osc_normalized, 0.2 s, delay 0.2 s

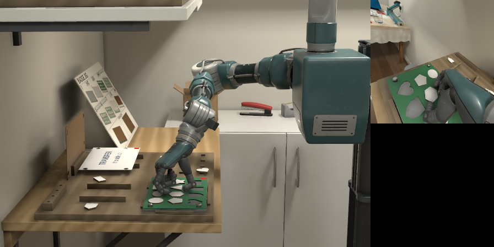R 422 62 30, -13 23 -96, 86 51 0, 25, tips 16 18 106, 17 73 107, 7 43 71, -10 41 63, -21 39 57. Base. Camera 332 1579 571, 4 -97 -23, -100 -4 -1

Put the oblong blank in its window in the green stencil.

[0.176, -0.117, 0.040, -0.047, -0.022, -0.305, 0.52, -0.002, -0.020, 0.007, -0.008, 0.035, 0.013, 0.000, -0.001, 0.038, 0.000, 0.001, 0.037, 0.000, 0.002, 0.022, 0.000, 0.000, 0.000]
